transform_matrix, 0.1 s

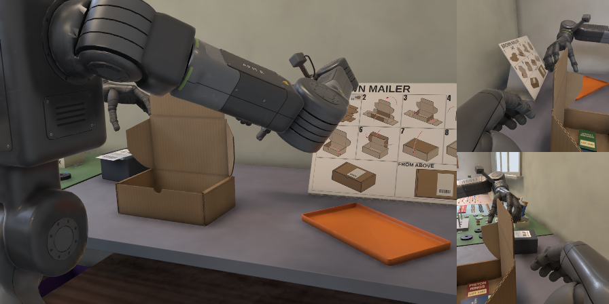R 526 -165 201, -37 55 -74, 56 77 30, 79, tips 15 0 125, 21 94 126, 4 94 125, -13 94 122, -28 96 107. L 523 169 201, -36 -57 -74, -57 76 -31, 80, tips 15 1 125, 21 -94 125, 4 -94 125, -13 -94 122, -28 -96 107. Base. Camera -586 -718 427, 85 47 -22, 48 -88 -4
right matrix: -0.742 0.558 -0.372 0.526 0.305 0.775 0.554 -0.165 0.597 0.298 -0.745 0.201; gripper: 0.079; thumb: 0.015 0.000 0.125; index: 0.021 0.094 0.126; middle: 0.004 0.094 0.125; ring: -0.013 0.094 0.122; little: -0.028 0.096 0.107
left matrix: -0.738 -0.574 -0.356 0.523 -0.318 0.760 -0.568 0.169 0.596 -0.306 -0.742 0.201; gripper: 0.080; thumb: 0.015 0.001 0.125; index: 0.021 -0.094 0.125; middle: 0.004 -0.094 0.125; ring: -0.013 -0.094 0.122; little: -0.028 -0.096 0.107
base: 0.000 0.000 0.000

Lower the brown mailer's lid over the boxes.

right matrix: -0.742 0.558 -0.371 0.527 0.305 0.775 0.554 -0.164 0.597 0.297 -0.745 0.199; little: -0.028 0.095 0.107
left matrix: -0.737 -0.575 -0.355 0.524 -0.319 0.759 -0.567 0.169 0.596 -0.305 -0.743 0.200; ring: -0.013 -0.095 0.122
